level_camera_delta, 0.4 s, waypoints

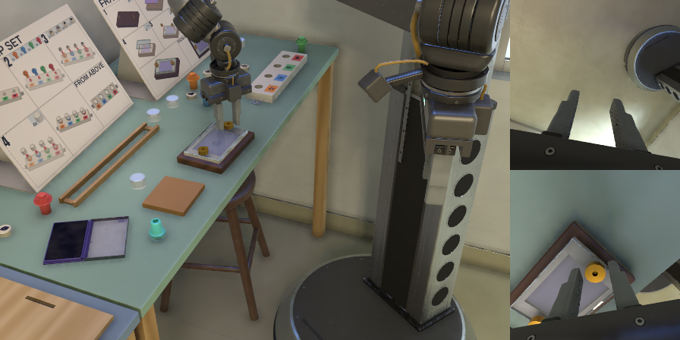R -83 735 1259, 0 100 0, 86 0 51, 33. L 203 430 585, 0 100 0, 18 0 98, 40. Base. Camera 781, -1 57 82, 100 3 0

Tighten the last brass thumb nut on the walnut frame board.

R500500501500500500467 L499500500 B500500500
